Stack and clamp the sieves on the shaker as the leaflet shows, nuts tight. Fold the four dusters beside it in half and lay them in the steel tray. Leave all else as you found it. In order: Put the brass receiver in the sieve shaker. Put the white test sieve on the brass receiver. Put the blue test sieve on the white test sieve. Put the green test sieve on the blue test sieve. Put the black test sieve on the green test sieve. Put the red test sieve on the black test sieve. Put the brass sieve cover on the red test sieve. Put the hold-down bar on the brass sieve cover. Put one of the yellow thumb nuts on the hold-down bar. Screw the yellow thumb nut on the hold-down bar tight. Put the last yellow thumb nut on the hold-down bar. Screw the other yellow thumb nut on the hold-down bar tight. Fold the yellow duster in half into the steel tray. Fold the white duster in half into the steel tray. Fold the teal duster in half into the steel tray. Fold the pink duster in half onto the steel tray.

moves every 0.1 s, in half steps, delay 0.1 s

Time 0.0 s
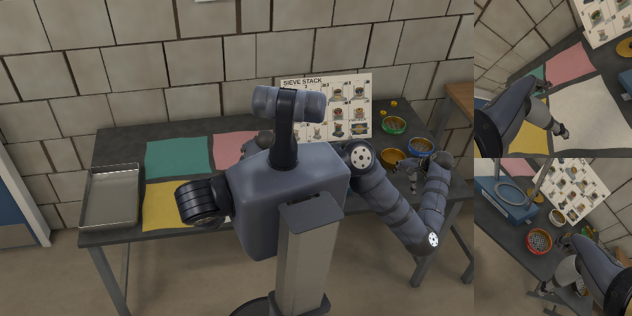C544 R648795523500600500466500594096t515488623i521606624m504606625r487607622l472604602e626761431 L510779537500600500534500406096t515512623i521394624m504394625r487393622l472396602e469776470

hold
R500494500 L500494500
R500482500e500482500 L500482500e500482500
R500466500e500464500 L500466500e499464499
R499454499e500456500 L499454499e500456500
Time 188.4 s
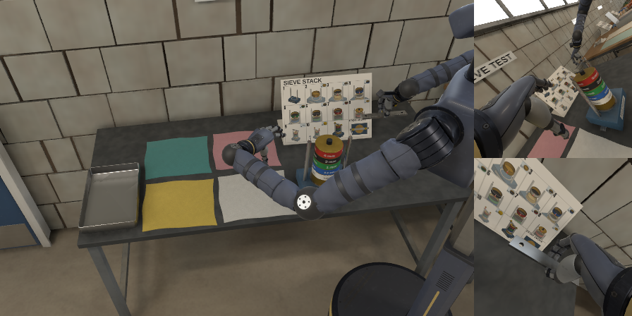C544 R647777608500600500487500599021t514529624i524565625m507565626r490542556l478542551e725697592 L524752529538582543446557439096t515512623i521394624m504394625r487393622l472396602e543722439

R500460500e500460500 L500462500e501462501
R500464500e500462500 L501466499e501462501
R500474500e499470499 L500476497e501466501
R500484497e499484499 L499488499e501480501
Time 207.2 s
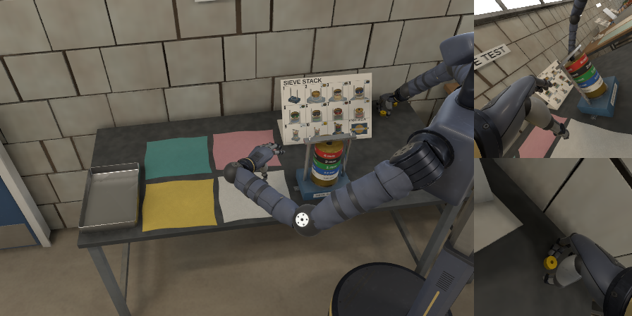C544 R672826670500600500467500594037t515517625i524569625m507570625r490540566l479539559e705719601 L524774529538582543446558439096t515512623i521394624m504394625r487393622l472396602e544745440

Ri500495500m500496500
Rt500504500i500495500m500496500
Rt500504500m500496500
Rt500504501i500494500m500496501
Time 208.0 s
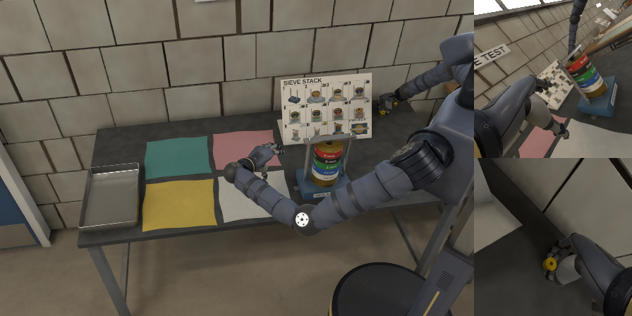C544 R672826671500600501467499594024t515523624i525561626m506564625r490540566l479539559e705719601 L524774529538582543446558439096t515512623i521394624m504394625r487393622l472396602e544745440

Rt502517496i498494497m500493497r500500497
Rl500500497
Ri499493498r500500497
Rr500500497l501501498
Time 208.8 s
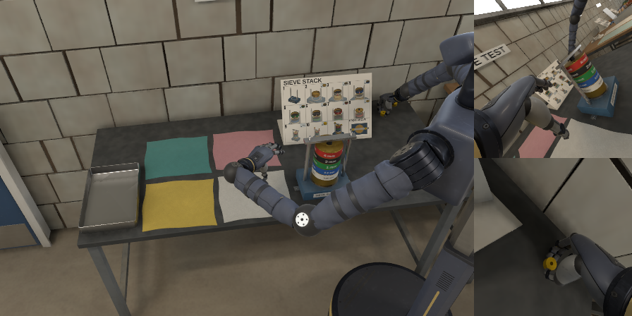C544 R672826671500600500467500594021t515526624i524561625m506563625r490540559l479541554e705719601 L524774529538582543446558439096t515512623i521394624m504394625r487393622l472396602e544745440

R500468500
R502454496t501515497l500500498
R505442488500496500500e538448501
R508428476499490501500r499501499l500501498
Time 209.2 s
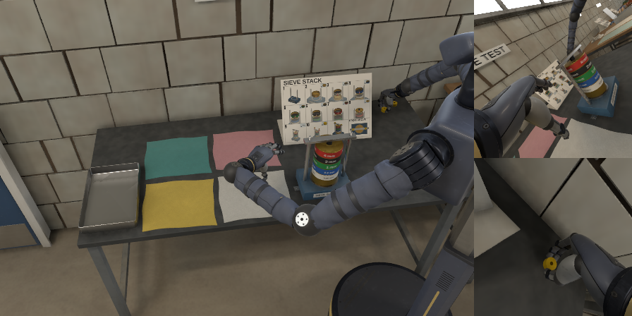C544 R672817670501600501466500594021t515526624i524561625m506563625r491541557l479541552e711711601 L524774529538582543446558439096t515512623i521394624m504394625r487393622l472396602e544745440

R512422465499486501500
R515424457500484500500
R515424454500482500500t500514496m500493498r500501499
R514424455499482501500
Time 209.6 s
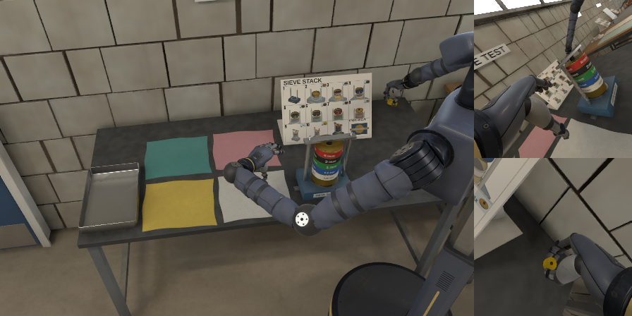C544 R675799662500600501455499589021t515526624i524562625m506563625r490542557l478542551e728699596 L524774529538582543446558439096t515512623i521394624m504394625r487393622l472396602e544745440

R505426455499482501500
R495428453497480500500
R485430454497476500500
R476436455500470500500
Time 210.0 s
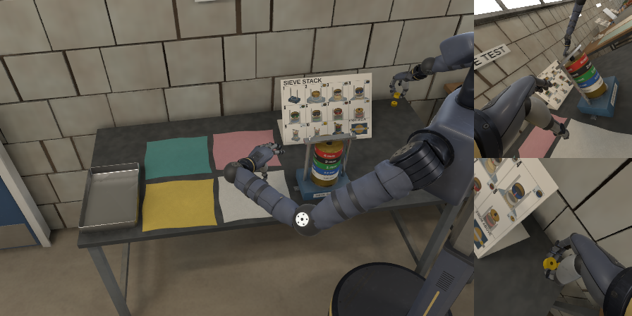C544 R675783651500600500442500581021t515526624i524562625m507564625r490543556l478542551e741696585 L524774529538582543446558439096t515512623i521394624m504394625r487393622l472396602e544745440

R467438454500466500500
R461436454499466501500
R461434454499466501500
R461436454499466499500
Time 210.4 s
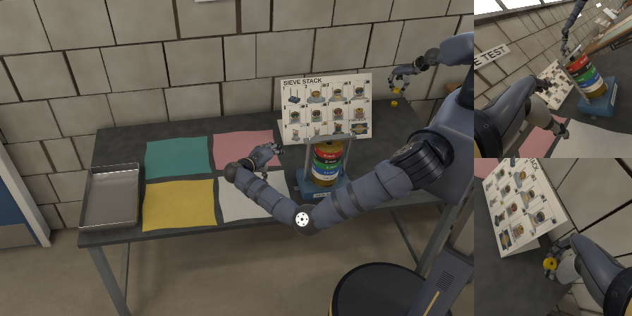C544 R667769641500600501423499564021t515526624i524562625m507564625r490543556l478542551e747696580 L524774529538582543446558439096t515512623i521394624m504394625r487393622l472396602e544745440

R460436453499468499500
R460438453499470501500
R456444454499470501500
R450456453500468500500t502514496
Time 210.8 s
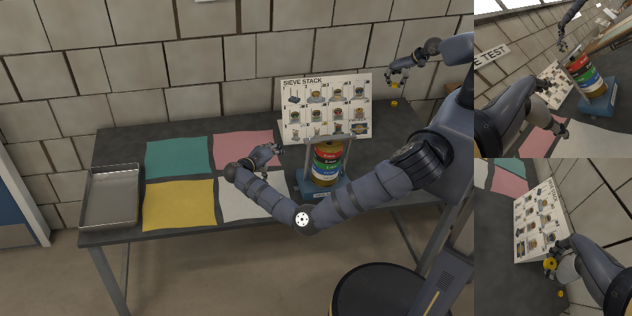C544 R658756631500600501410499544021t515526624i524562625m507564625r490543556l478542551e747696580 L524774529538582543446558439096t515512623i521394624m504394625r487393622l472396602e544745440

R443468452499466499500
R437480454497466500500
R451490466499474501500
R478498485
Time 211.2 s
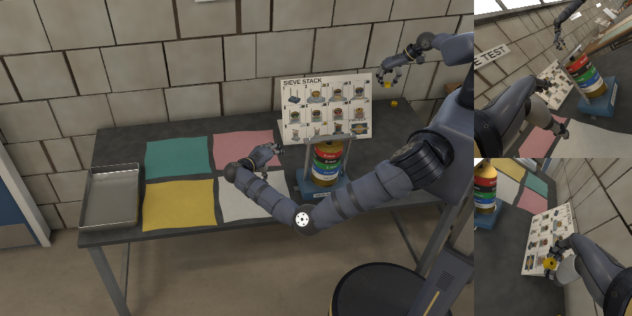C544 R646751621500600500402500521021t515526624i524562625m507563625r490543556l478542551e742695585 L524774529538582543446558439096t515512623i521394624m504394625r487393622l472396602e544745440

hold
hold
hold
R500500500
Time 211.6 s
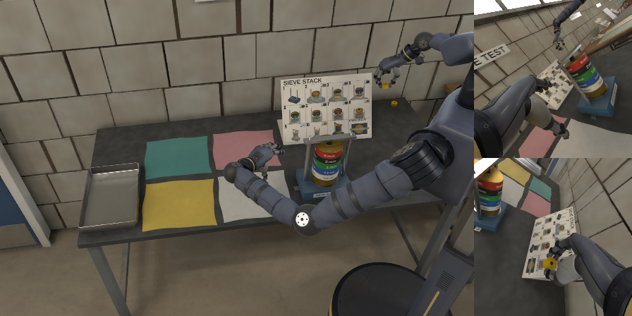C544 R646751621499600500402499521021t515526624i524562625m507563625r490543556l478542551e741695585 L524774529538582543446557439096t515512623i521394624m504394625r487393622l472396602e544745440

R493500495500496500500
R469496477500484500500i498494498m499492496
R441492459500472500500
R429490451500466500500
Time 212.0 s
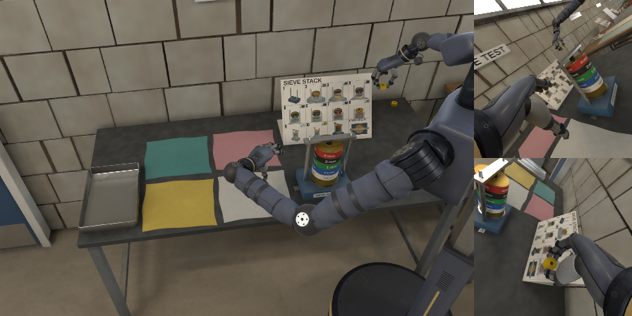C544 R639750616500600500400500509021t515526624i524562625m506563625r490543556l478542551e737694589 L524774529538582543446557439096t515512623i521394624m504394625r487393622l472396602e544745440

R426490451500466500500
R426490451500466500500
R428490449500466500500e431484537
R428490449500466500500e426482537
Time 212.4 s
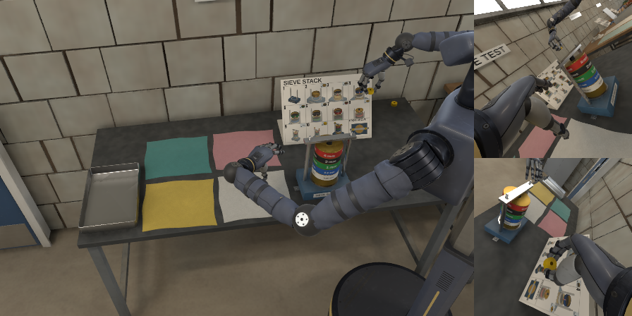C544 R624748606500600500401500486021t516526624i524562625m506563625r490543556l478542551e727692596 L524774529538582543446557439096t515512623i521394624m504394625r487393622l472396602e544745440

R428490449500466500500e425484533
R429492451499466501500
R429490451499466501500
R433492450500464500500
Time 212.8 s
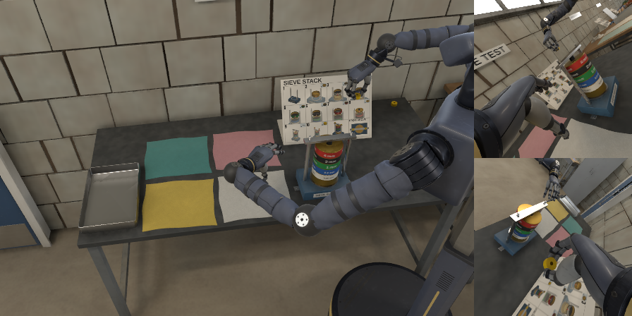C544 R609746595500600500408500460021t516526624i524562625m506563625r490543556l478542551e710689603 L524774529538582543446557439096t515512623i521394624m504394625r487393622l472396602e544745440

R435494448501464501500t500515497m500493498
R435498446501466501500e416498511
R438502443500466500500e413498505
R439502442499464501500e415502501
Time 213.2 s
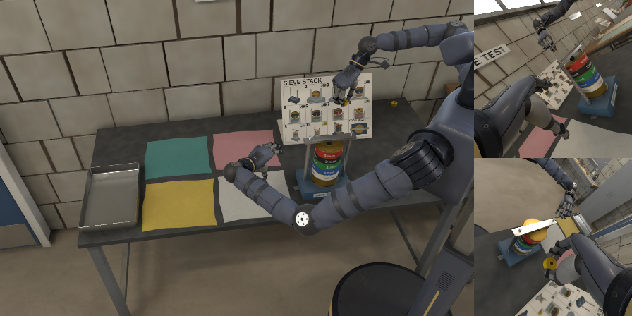C544 R592745582500600500425500434021t515526625i524562625m506563625r490543556l478542551e686688607 L524774529538582543446557439096t515512623i521394624m504394625r487393622l472396602e543745440

R442502442499464501500
R444502443500466500500
R446506443500466500500
R444504443500464503500e412506480
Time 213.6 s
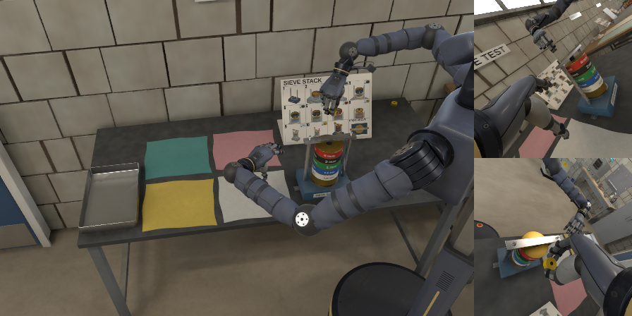C544 R580746569500600500445500416021t515526625i524562625m506563625r490543556l478542551e667691605 L524774529538582543446557439096t515512623i521394624m504394625r487393622l472396602e544745440

R444504443501464501500t499514496
R444502443500466500500
R444504443500466500500
R449504449500470500500
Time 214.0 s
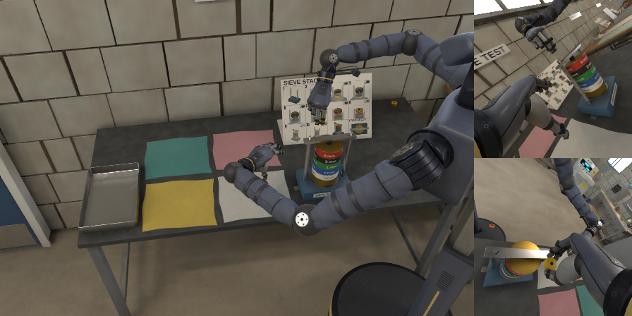C544 R567747556500600500470500405021t514526624i524562625m506563625r490543556l478542551e647693598 L524774529538582543446557439096t515512623i521394624m504394625r487393622l472396602e544745440

R458502457501474501500
R469502469501480501500e451498469
R478500479500486500500
R489500488500492500500
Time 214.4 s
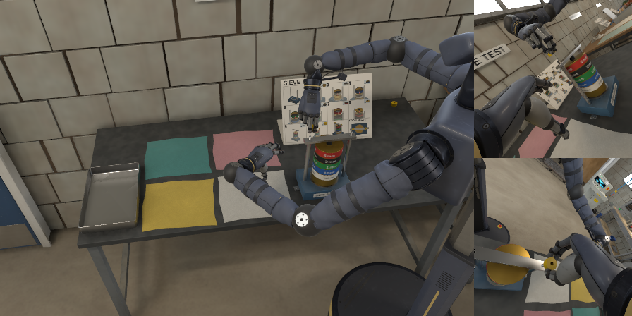C544 R559747549500600500486500401021t514526624i524562625m506563625r490543556l478542551e636694590 L524774529538582543446558439096t515512623i521394624m504394625r487393622l472396602e544745440

hold
R501500501
hold
hold
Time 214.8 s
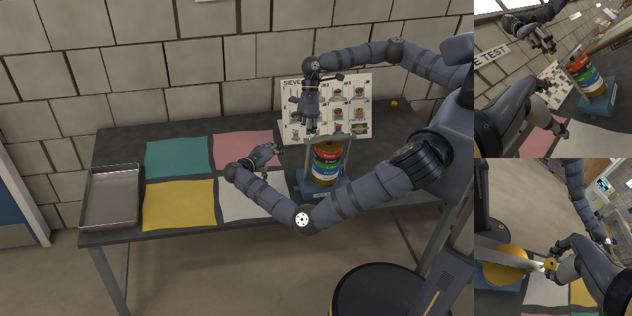C544 R559748548500600500487500401021t514526624i524562625m506563625r490543556l478542551e635694590 L524774529538582543446557439096t515512623i521394624m504394625r487393622l472396602e544745440

hold
R500506500
R500514500
R501518499
R501518499t502514496i500494499m500492496
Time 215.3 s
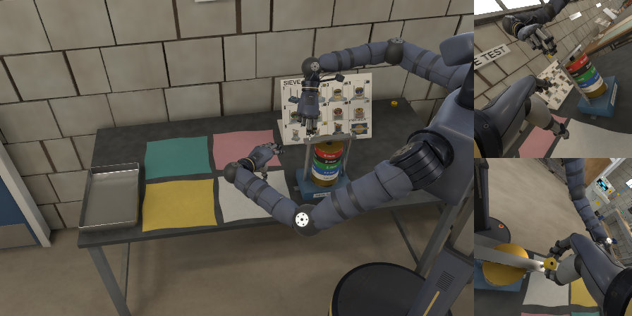C544 R559750548500600500487500401021t514526624i524562625m506563625r490543556l478542551e635696590 L524774529538582543446558439096t515512623i521394624m504394625r487393622l472396602e544745440

R500516500
R500514500
R500510500
R500508500
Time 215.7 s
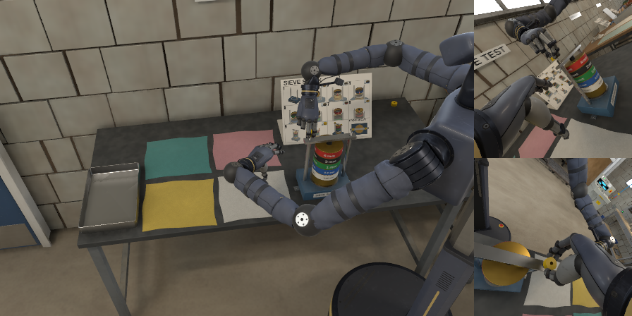C544 R559753548500600500487500401021t515526624i525562626m506563625r490543556l478542551e635698589 L524774529538582543446558439096t515512623i521394624m504394625r487393622l472396602e544745440

hold
hold
hold
R503498500
hold
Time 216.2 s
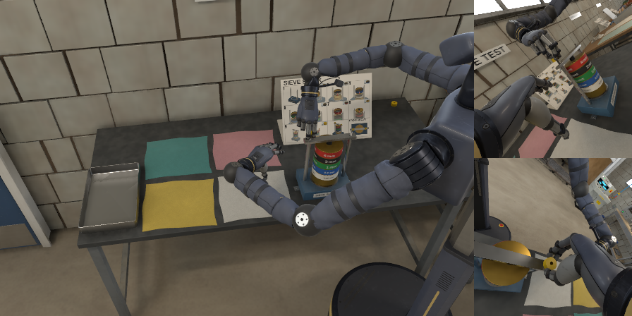C544 R559754548500600500487500401021t515526624i525562626m506563625r490543556l478542551e635698589 L524774529538582543446558439096t515512623i521394624m504394625r487393622l472396602e544745440

R503502500
R501504499
R500504500
R500504500
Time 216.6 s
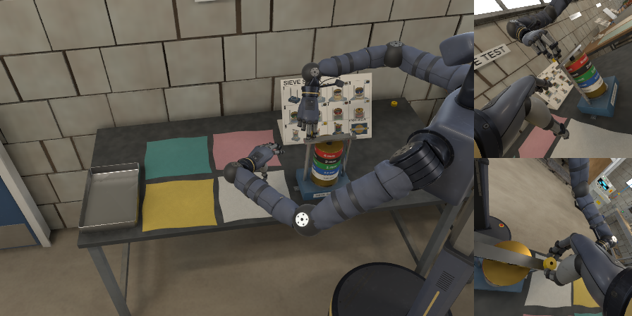C544 R559754548500600500487500401021t515526624i525562626m506563625r490543556l478542551e635698590 L524774529538582543446558439096t515512623i521394624m504394625r487393622l472396602e544745440

R500504500
R501504499
hold
hold
